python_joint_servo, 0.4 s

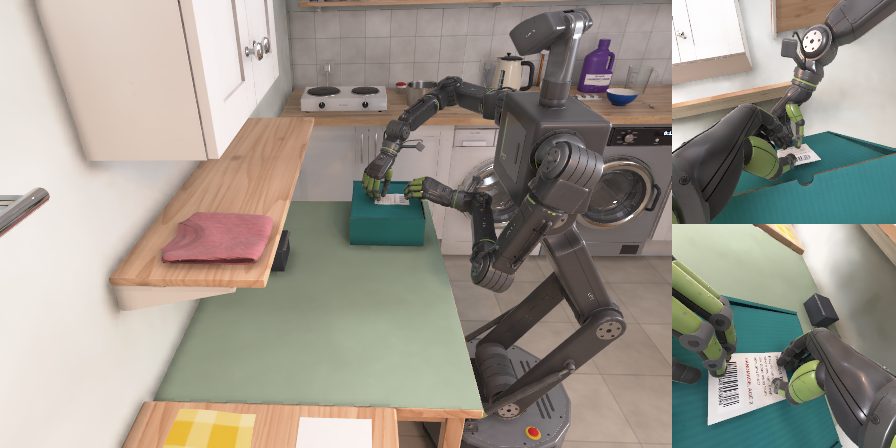R joints 85 69 -103 116 82 -37 -3, 431 -215 932, 2 2 -100, 63 78 3, 18, tips 15 30 124, 21 64 125, 5 64 125, -13 66 122, -28 67 109. L joints 22 1 -92 104 -68 -75 102, 326 -195 951, 69 -52 -51, -63 -8 -77, 17, tips 15 -31 124, 21 -62 125, 4 -63 125, -12 -63 121, -28 -65 109. Torso joints 459. Base. Camera 498 1143 1625, 5 -86 -51, -100 -5 -3
right.servo_j([1.489, 1.197, -1.795, 2.030, 1.434, -0.647, -0.055])
right.gripper.move(0.018)
right.move_thumb(0.015, 0.030, 0.124)
right.move_index(0.021, 0.064, 0.125)
right.move_middle(0.005, 0.064, 0.125)
right.move_ring(-0.013, 0.066, 0.122)
right.move_little(-0.028, 0.067, 0.109)
left.servo_j([0.389, 0.009, -1.606, 1.812, -1.186, -1.307, 1.773])
left.gripper.move(0.017)
left.move_thumb(0.015, -0.031, 0.124)
left.move_index(0.021, -0.062, 0.125)
left.move_middle(0.004, -0.063, 0.125)
left.move_ring(-0.012, -0.063, 0.121)
left.move_little(-0.028, -0.065, 0.109)
torso.move(0.459)
base.move(0.000, 0.000, 0.000)

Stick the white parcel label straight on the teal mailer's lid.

right.servo_j([1.478, 1.192, -1.802, 2.022, 1.428, -0.640, -0.057])
right.gripper.move(0.021)
right.move_thumb(0.015, 0.029, 0.124)
right.move_index(0.021, 0.065, 0.125)
right.move_middle(0.003, 0.065, 0.125)
right.move_ring(-0.013, 0.065, 0.122)
right.move_little(-0.027, 0.068, 0.109)
left.servo_j([0.457, 0.197, -1.567, 2.004, -1.022, -1.163, 1.746])
left.move_index(0.021, -0.063, 0.125)
left.move_little(-0.028, -0.064, 0.109)
